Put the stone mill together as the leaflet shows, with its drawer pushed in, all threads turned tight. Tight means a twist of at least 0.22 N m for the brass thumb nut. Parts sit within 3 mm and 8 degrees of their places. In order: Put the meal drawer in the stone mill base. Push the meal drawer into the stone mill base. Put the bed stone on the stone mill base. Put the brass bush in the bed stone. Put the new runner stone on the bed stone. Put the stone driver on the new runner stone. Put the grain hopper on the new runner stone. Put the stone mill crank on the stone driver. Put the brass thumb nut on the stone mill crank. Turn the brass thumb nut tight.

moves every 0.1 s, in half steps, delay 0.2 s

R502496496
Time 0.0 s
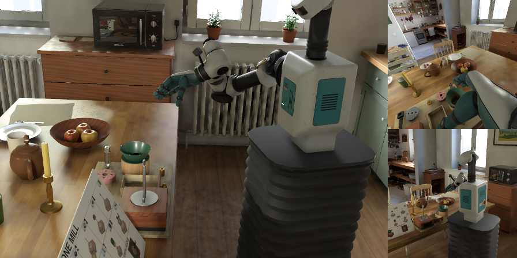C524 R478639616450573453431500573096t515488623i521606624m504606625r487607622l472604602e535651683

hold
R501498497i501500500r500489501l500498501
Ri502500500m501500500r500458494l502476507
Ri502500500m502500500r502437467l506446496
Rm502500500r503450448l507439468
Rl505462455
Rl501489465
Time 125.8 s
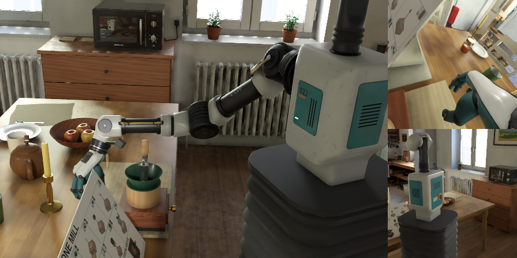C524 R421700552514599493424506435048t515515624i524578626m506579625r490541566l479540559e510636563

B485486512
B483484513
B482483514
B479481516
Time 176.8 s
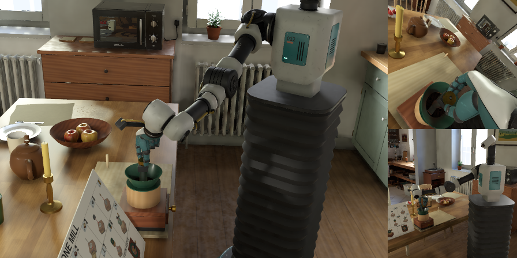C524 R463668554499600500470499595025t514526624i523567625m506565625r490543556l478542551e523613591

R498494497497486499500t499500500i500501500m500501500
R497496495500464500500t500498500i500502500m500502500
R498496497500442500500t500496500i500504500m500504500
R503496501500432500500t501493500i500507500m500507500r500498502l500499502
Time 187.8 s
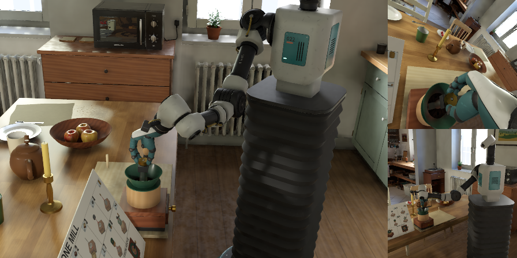C524 R462668553499600499422500563023t510527623i524563625m506568625r490540560l479539554e533635601

R505496504502552499500t513531488m498483493r499501498l500501499
R507496503499552498500
R507496503499550498500t515531488m498482492l500501499
R508496505500534500500
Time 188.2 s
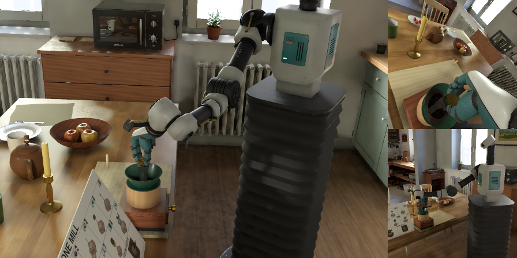C524 R462668553499600499451500587022t508527623i524562624m508568625r490540557l479540552e527623595

Rt516531488m498480492r500502499l500501499
hold
Rt517531488
Rt514526491i498492497m498484494
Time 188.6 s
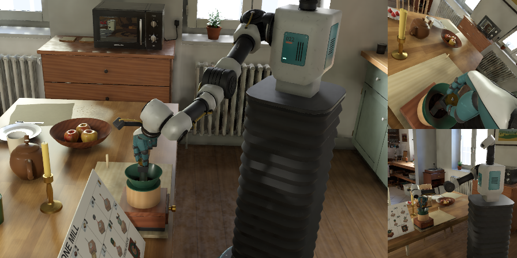C524 R461668553499600499468500595022t509528623i524561624m508569625r490542556l478541551e523613591

Rt505510498i499497499m499494498
Rt499499500i500501500m500501500r500499500
Rt499497500i500503500m500503500
Rt500496500i500505500m500504500
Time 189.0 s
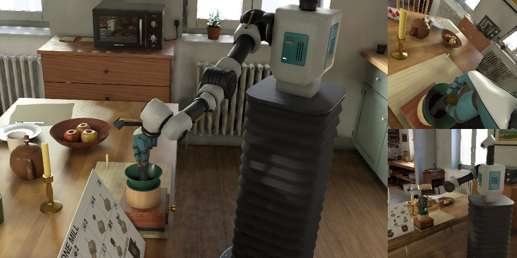C524 R461668554499600499468500595024t510527624i524562625m508570625r490542556l478541551e523613591

Rt503490500i500512500m499510500r500498502l500499501
Rt504491500i500513500m499506500r500499506l501498505
Rt504495500i499509500m499502500l500499504
Rt503500501i499502501m499498500r500500504l500499503
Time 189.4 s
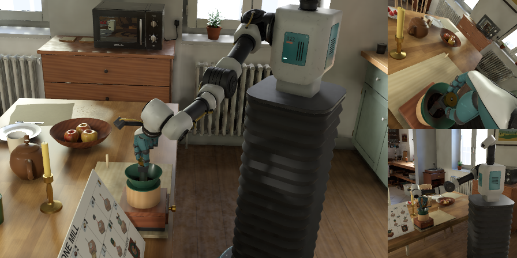C524 R462668554499600499469500595040t511519624i524572625m507577625r490540557l478541552e523613591

Rr500500502l500500502
Ri500499500r500500502
Rr500500502l501500502
Rr500500502
Rt501496500i500504500m500504500r500500502l500500502
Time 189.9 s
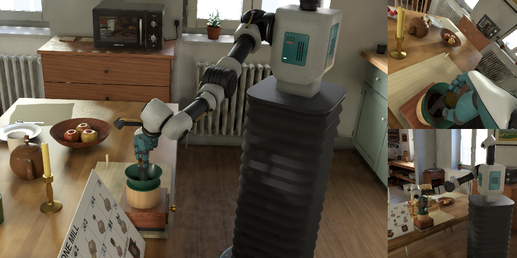C524 R462668554499600499469500595044t514517625i524576625m506577625r490540563l478540557e522613591

R505490501499494505500t501492500i500508500m500508500r500500502l500500502
R505482501496486512500
R507478503493480519500
R508474505490476522500
R505466516488476523500
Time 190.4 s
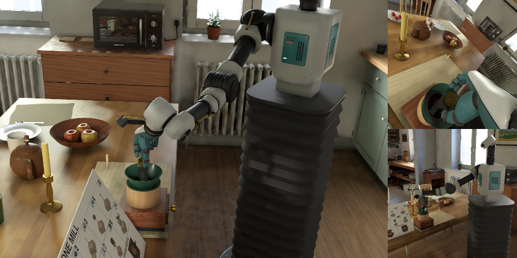C524 R462666554495600498465500594057t515511625i524583625m506583625r490540566l478539559e525619593

R498456532487476524500
R493454546487476524500
R493456558486476523500
R497458565485474521500
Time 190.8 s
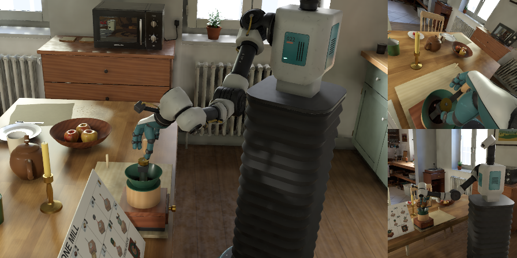C524 R461659557480597487448501586059t515510625i524584625m506584625r490540566l478539560e533635601

R505460562485476521500
R517466551485480518500
R526476536489484513500
R520486518495492508500
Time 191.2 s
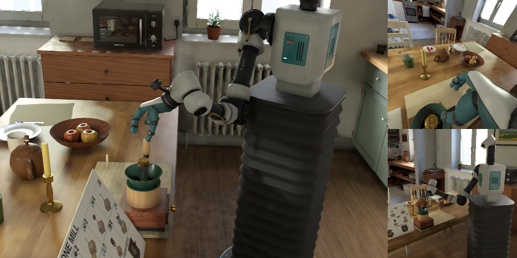C524 R460650569468590471433500574059t515510625i524584625m506584625r490540566l478539560e540648615

hold
hold
R500498500500500500500
hold
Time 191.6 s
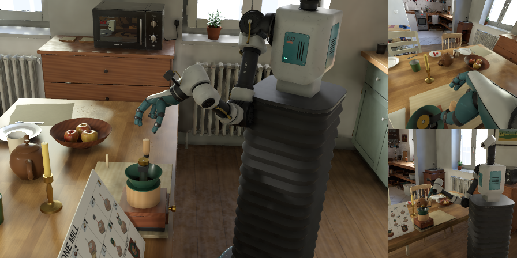C524 R464647574465587464428500569059t515510625i524584625m506584625r490540566l478539560e545652620

hold
hold
hold
hold
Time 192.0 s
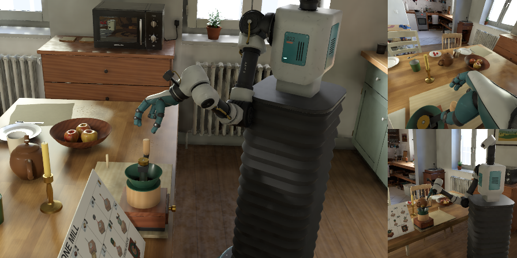C524 R463647574465587464428500569059t515510625i524584625m506584625r490540566l478539560e544652620

hold
hold
hold
hold
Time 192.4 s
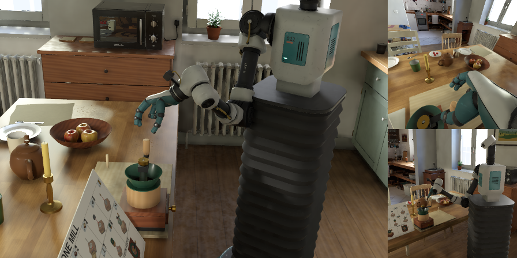C524 R463647574465587464428500569059t515510625i524584625m506584625r490540566l478539560e544652620

hold
hold
hold
hold
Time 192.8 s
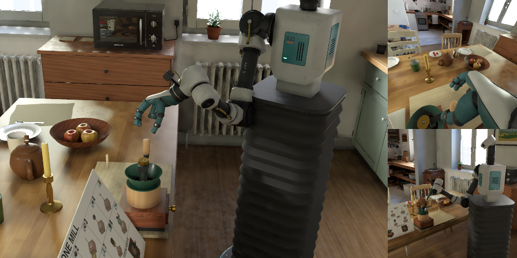C524 R463647574465587464428500569059t515510625i524584625m506584625r490540566l478539560e544652620

done
